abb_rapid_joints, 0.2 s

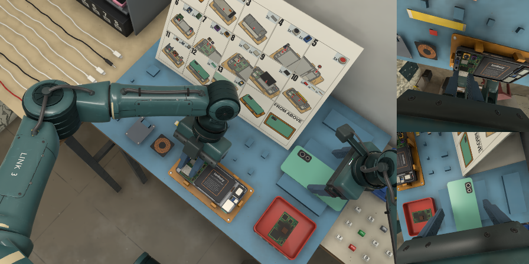R joints 75 17 -75 57 -92 78 -54, 592 -58 75, 1 34 -94, 100 0 0, 90. L joints 72 35 -85 83 99 -104 49, 413 186 52, -50 0 -86, 0 -100 0, 21. Torso joints 376. Base. Camera 260 39 861, 27 21 -94, 63 -78 1
T_ROB_R: MoveAbsJ [74.5,16.7,-75.1,56.8,-92.2,77.9,-53.5], vmax, fine, tool0;
T_ROB_R: g_MoveTo 90.5;
T_ROB_L: MoveAbsJ [72.2,35.4,-84.6,82.9,98.6,-103.6,48.8], vmax, fine, tool0;
T_ROB_L: g_MoveTo 21.0;
Set_torso [375.9];
Set_base [0.0,0.0,0.0];

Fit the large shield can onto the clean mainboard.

T_ROB_L: MoveAbsJ [72.0,35.3,-84.6,83.0,98.5,-103.5,48.9], vmax, fine, tool0;
T_ROB_L: g_MoveTo 16.2;
Set_base [0.0,-0.1,0.0];
